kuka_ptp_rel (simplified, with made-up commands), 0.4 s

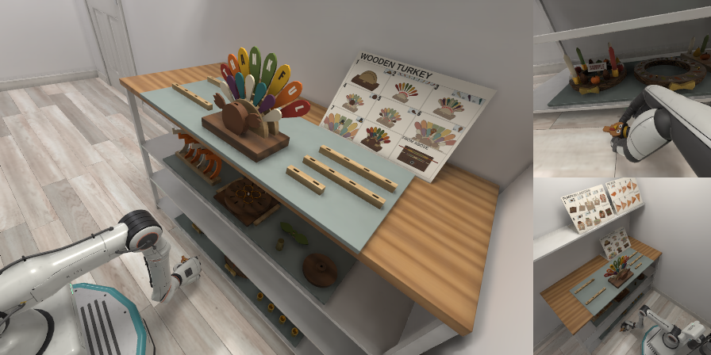R joints -8 87 98 135 67 -145, 572 221 77, 6 66 -75, 99 -10 0, 18, tips 21 40 176, 21 95 178, 9 63 89, -14 61 80, -31 60 72. Torso joints 99. Base. Camera 376 -487 1297, 54 54 -65, 78 -62 12

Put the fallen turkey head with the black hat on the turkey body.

PTP_REL {A1 -0.02, A2 -0.12, A3 0.17, A4 0.02, A5 0.05, A6 -0.04}
GRIP(2.3)
SET_torso({t1 36.1})
